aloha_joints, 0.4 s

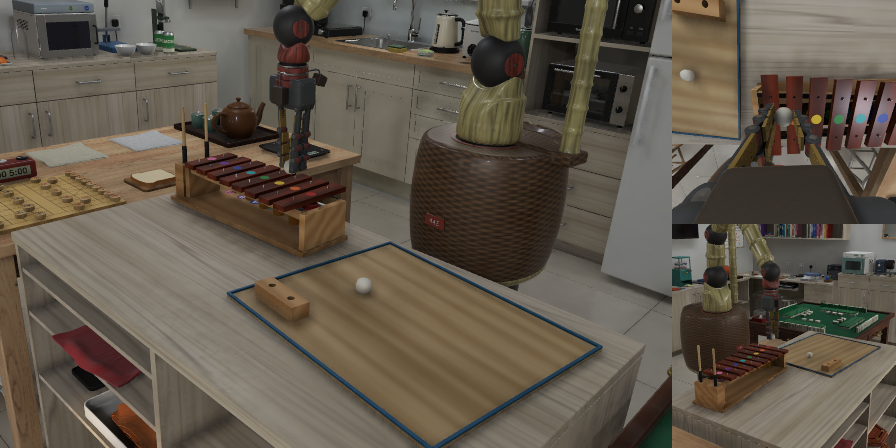R joints 15 8 36 94 0 43 -24, 544 -133 198, 0 0 -100, 16 -99 0, 29. Torso joints 266. Base. Camera 1350 944 607, -61 -70 -38, -76 64 5
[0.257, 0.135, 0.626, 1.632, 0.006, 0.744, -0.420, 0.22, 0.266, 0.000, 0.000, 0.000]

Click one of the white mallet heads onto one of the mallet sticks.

[0.407, 0.198, 0.560, 1.524, -0.005, 0.853, -0.562, 0.00, 0.266, 0.000, 0.000, 0.000]
